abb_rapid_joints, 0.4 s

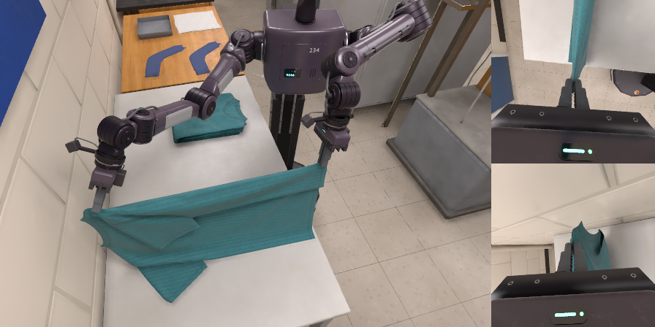R joints 71 29 5 44 3 -78 53, 731 -602 332, 52 -36 -78, -85 -22 -47, 3. L joints 133 7 -120 77 -65 36 85, 580 8 332, 21 -9 -97, -95 -24 -19, 4. Torso joints 769. Base. Camera 1140 -214 987, -65 0 -76, 0 100 -1
T_ROB_R: MoveAbsJ [70.7,28.7,5.5,44.2,2.6,-78.1,52.6], vmax, fine, tool0;
T_ROB_R: g_MoveTo 3.3;
T_ROB_L: MoveAbsJ [132.5,7.0,-120.3,77.1,-65.4,36.4,85.0], vmax, fine, tool0;
T_ROB_L: g_MoveTo 4.0;
Set_torso [768.8];
Set_base [0.0,0.0,0.0];

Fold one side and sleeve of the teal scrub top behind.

T_ROB_R: MoveAbsJ [71.8,28.6,4.7,42.4,2.8,-77.2,52.8], vmax, fine, tool0;
T_ROB_R: g_MoveTo 3.7;
T_ROB_L: MoveAbsJ [132.4,6.4,-121.1,75.7,-64.9,37.0,84.4], vmax, fine, tool0;
T_ROB_L: g_MoveTo 4.5;
Set_base [-4.8,-1.7,0.0];
